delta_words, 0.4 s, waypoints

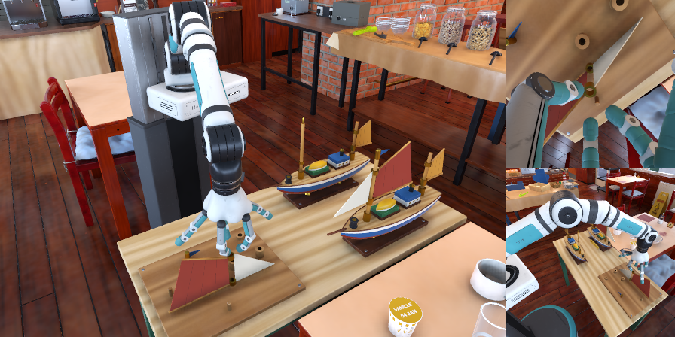R -65 577 637, 0 100 0, 38 0 -93, 35, tips 0 -26 146, 113 -36 129, 15 21 146, -15 20 146, -109 -35 133. Base. Camera 713, -1 51 86, 100 2 0

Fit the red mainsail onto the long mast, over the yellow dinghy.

R left 1 down 26 close 1t500500500i500500500m500500500r500500500l496499496
